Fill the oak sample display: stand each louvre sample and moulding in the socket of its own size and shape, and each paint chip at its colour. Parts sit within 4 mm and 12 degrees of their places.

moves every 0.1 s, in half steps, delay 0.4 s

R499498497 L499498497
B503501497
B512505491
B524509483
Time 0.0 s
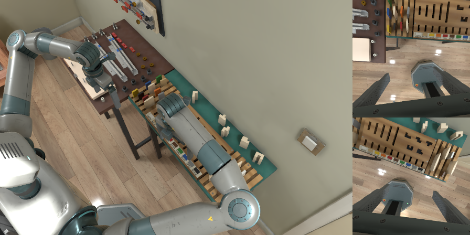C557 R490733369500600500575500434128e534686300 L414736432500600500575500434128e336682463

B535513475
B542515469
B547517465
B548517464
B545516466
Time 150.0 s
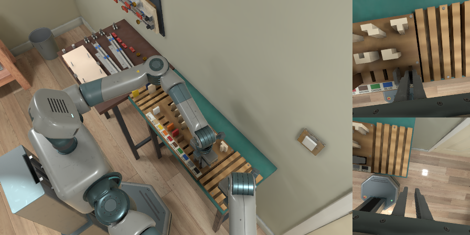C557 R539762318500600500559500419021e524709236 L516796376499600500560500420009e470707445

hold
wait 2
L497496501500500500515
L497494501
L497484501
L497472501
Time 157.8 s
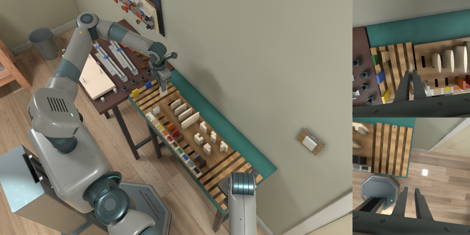C557 R539762319500600500559500419021e524709236 L471781476499600500560500420010e394698507

L512514488
L505510494
L501506498
L498502499501500498500
hold
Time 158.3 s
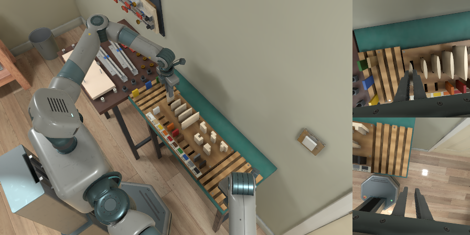C557 R539762318500600500559500419021e524709236 L479784470500600500560500420010e403699505

hold
hold
hold
hold
hold
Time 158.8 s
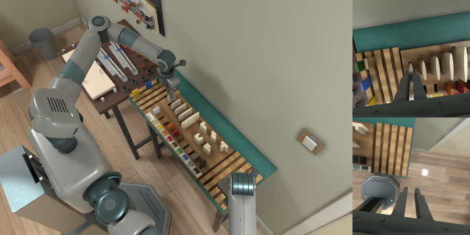C557 R539762318500600500559500419021e524709236 L479785469500600500560500420010e403700505

L496498503
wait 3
L498500499
L496504498
L496510500
L496512500
L497512501499500502500
L497512501
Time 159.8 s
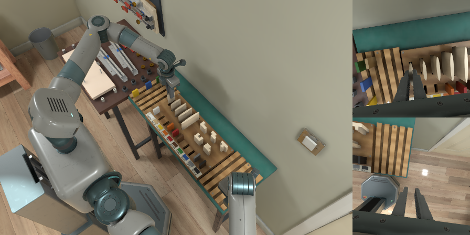C557 R539762318500600500559500419021e524709236 L479785469500600500560500420010e403700505

L497512501
L496514500
L496514498
L496514498
L498512499
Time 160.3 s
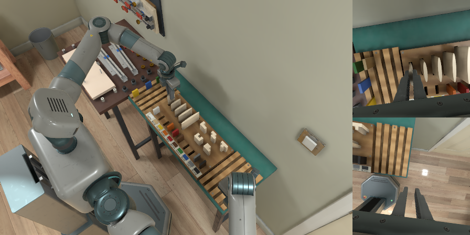C557 R539762318500600500559500419021e524709236 L479788470499600500560500420010e404701505

L497512501
L497512501
L497512501
L497510501
L498506499
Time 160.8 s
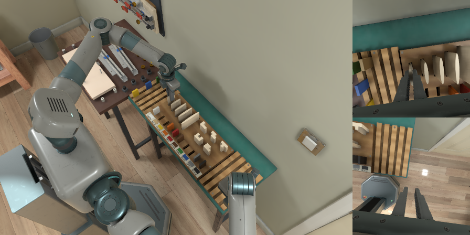C557 R539762318500600500559500419021e524709236 L479791469499600500560500420010e404703505

hold
L498500499
hold
hold
L497498501498502499511
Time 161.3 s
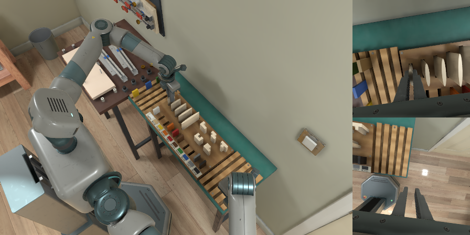C557 R539762318500600500559500419021e524709236 L479793469499600500560500420010e404705505

L497496501
L497486501
L497470501
L496444503e496466498
L495422511
L485418537
L475432566
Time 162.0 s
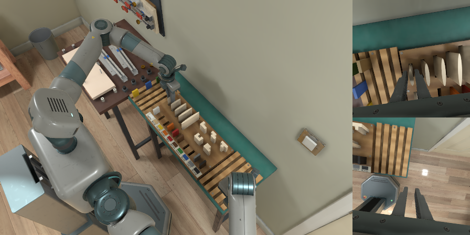C557 R539762319500600500559500419021e524709236 L479792470500600499559500419021e404704505

L469460589500502500500
L466486599
L466506599502504501500
L467518593e455510510
L471524579
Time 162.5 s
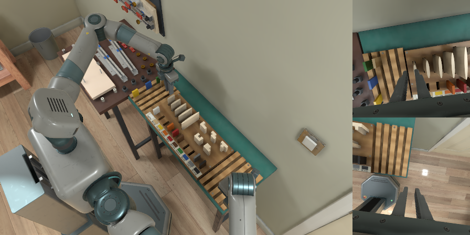C557 R539762318500600500559500419021e524708236 L476778477500600500559500419021e396697506

L474526568501502498500
L480528557
L483532545
L489530532
L491528518502502501500
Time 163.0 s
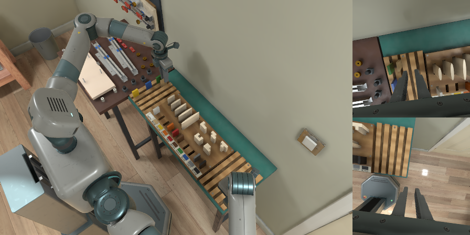C557 R539762319500600500559500419021e524709236 L470780496500600500557500418021e386699509

L496520509
L496514503
hold
L498502499
hold
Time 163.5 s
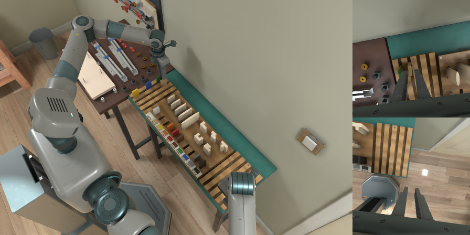C557 R539762319500600500559500419021e524709236 L467787504500600500556500417021e383703509

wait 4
L499498497
hold
hold
hold
L497512501
L495528502498498499500
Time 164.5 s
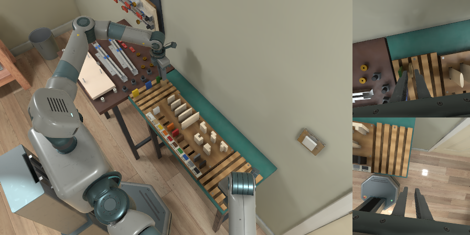C557 R539762319500600500559500419021e524709236 L467788504500600500556500417021e384703509

L495542502
L495546502
L497540501
L498530499
L498516499
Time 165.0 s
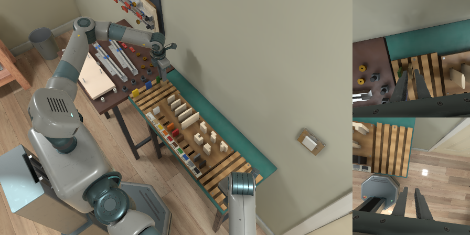C557 R539762319500600500559500419021e524709236 L467792504500600499556500417021e384706509

hold
L498502499
hold
hold
hold
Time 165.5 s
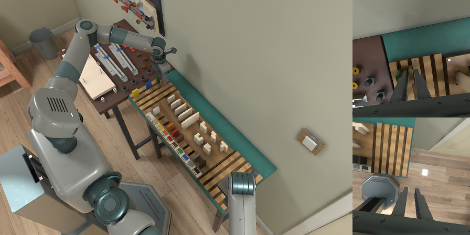C557 R539762319500600500559500419021e524709236 L467798505500600499557499418021e384709509

L497498501500500500479
hold
hold
L498498499
L498492499
L498478499
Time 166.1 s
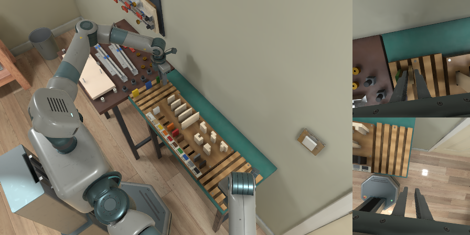C557 R539762319500600500559500419021e524709236 L467798505500600499557499418009e384709509

L498456495
L496428485e496460498
L497412461
L495412427
L494424397
L493440379499498502500
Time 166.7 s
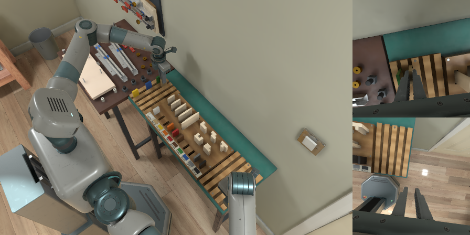C557 R539762319500600500559500419021e524709236 L467794504500600499557500418009e384706509

L492452372
L492464368500496500500
L493472370e548474487
L493484375e556476485
L493496384497498501500
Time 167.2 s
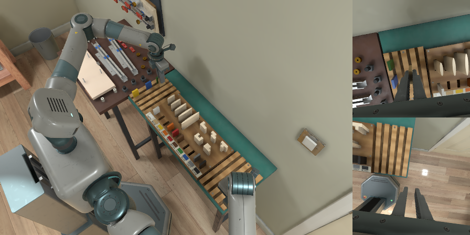C557 R539762318500600500559500419021e524709236 L467778486500600500557500418009e386697508

L493510395
L493526412497498501500
L494540429
L495546449
L496550467
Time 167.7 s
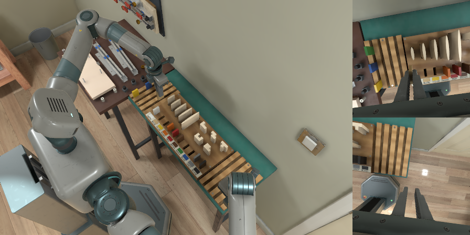C557 R539762318500600500559500419021e524709236 L466774459500600501559501419009e397693505

L496546480
L496540489e514522498
L498530495e510510498
L497520496e507510499
L498512499
